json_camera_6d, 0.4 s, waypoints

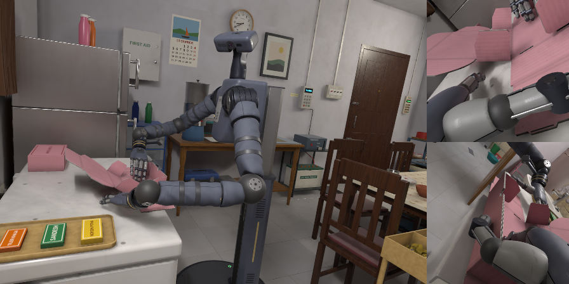R -333 161 1252, -11 99 -3, 37 2 -93, 15, tips 75 75 74, 21 103 125, 0 107 125, -13 106 122, -32 102 104. L -301 262 925, -31 87 38, 64 49 -60, 96, tips 122 -1 32, 27 -143 97, 4 -150 106, -18 -144 97, -39 -120 89. Base. Camera 1281, 10 -98 -19
{"right": {"position": [-0.333, 0.161, 1.252], "rotation": [0.923, 0.109, 0.368, 0.368, 0.015, -0.930], "gripper": 0.015, "thumb": [0.075, 0.075, 0.074], "index": [0.021, 0.103, 0.125], "middle": [0.000, 0.107, 0.125], "ring": [-0.013, 0.106, 0.122], "little": [-0.032, 0.102, 0.104]}, "left": {"position": [-0.301, 0.262, 0.925], "rotation": [0.707, -0.059, 0.705, 0.637, 0.487, -0.598], "gripper": 0.096, "thumb": [0.122, -0.001, 0.032], "index": [0.027, -0.143, 0.097], "middle": [0.004, -0.150, 0.106], "ring": [-0.018, -0.144, 0.097], "little": [-0.039, -0.120, 0.089]}, "base": [0.000, 0.000, 0.000]}

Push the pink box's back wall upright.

{"right": {"position": [-0.334, 0.166, 1.255], "rotation": [0.925, 0.099, 0.368, 0.365, 0.042, -0.930], "gripper": 0.000, "thumb": [0.074, 0.076, 0.074], "index": [0.021, 0.097, 0.126], "middle": [0.000, 0.101, 0.127], "ring": [-0.012, 0.107, 0.122], "little": [-0.032, 0.103, 0.103]}, "left": {"position": [-0.326, 0.245, 0.971], "rotation": [0.750, -0.045, 0.660, 0.586, 0.508, -0.631], "gripper": 0.096, "thumb": [0.122, -0.001, 0.031], "index": [0.027, -0.143, 0.097], "middle": [0.004, -0.153, 0.102], "ring": [-0.018, -0.144, 0.097], "little": [-0.040, -0.120, 0.087]}, "base": [0.000, 0.000, 0.000]}
